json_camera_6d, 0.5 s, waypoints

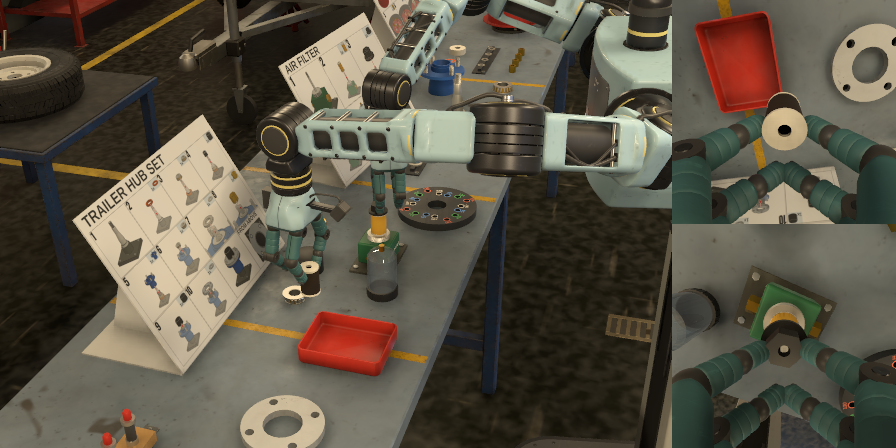R 97 -40 1638, 4 87 50, -6 -49 87, 18, tips 17 -17 130, 19 18 131, -19 6 127, -19 -5 127. L -57 63 1334, 4 87 49, -49 45 -75, 22, tips 18 19 131, 19 -19 130, -19 -5 125, -19 5 125. Base. Camera 904, -4 -87 -50
{"right": {"position": [0.097, -0.040, 1.638], "rotation": [-0.998, 0.063, -0.028, -0.055, -0.493, 0.868], "gripper": 0.018, "thumb": [0.017, -0.017, 0.130], "index": [0.019, 0.018, 0.131], "middle": [-0.019, 0.006, 0.127], "ring": [-0.019, -0.005, 0.127]}, "left": {"position": [-0.057, 0.063, 1.334], "rotation": [0.873, 0.207, -0.441, -0.486, 0.451, -0.749], "gripper": 0.022, "thumb": [0.018, 0.019, 0.131], "index": [0.019, -0.019, 0.130], "middle": [-0.019, -0.005, 0.125], "ring": [-0.019, 0.005, 0.125]}, "base": [0.000, 0.000, 0.000]}

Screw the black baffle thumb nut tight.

{"right": {"position": [0.097, -0.037, 1.633], "rotation": [-0.974, -0.076, 0.215, 0.225, -0.492, 0.841], "gripper": 0.004, "thumb": [0.019, 0.000, 0.124], "index": [0.018, -0.008, 0.119], "middle": [-0.019, -0.006, 0.121], "ring": [-0.019, 0.007, 0.120]}, "left": {"position": [-0.057, 0.063, 1.334], "rotation": [0.870, 0.213, -0.445, -0.492, 0.447, -0.747], "gripper": 0.007, "thumb": [0.018, -0.006, 0.119], "index": [0.022, 0.017, 0.110], "middle": [-0.019, 0.014, 0.113], "ring": [-0.019, -0.014, 0.112]}, "base": [0.000, 0.000, 0.000]}
